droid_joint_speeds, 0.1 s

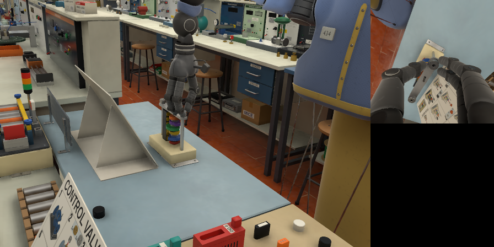R joints 112 36 -113 118 -74 11 145, 664 -149 189, -1 0 -100, 90 43 -1, 26, tips 0 -25 176, 15 24 178, -15 23 178. Torso joints 692. Base. Camera 1208 801 567, -47 -80 -37, -87 49 3

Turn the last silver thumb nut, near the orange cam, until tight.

[0.07, -0.05, -0.14, -0.02, 0.11, 0.02, -1.83, 0.82, 0.000, -0.010, 0.000, 0.000, 0.000, 0.000, 0.000, 0.000, 0.000, 0.012, 0.000, 0.000, 0.00]
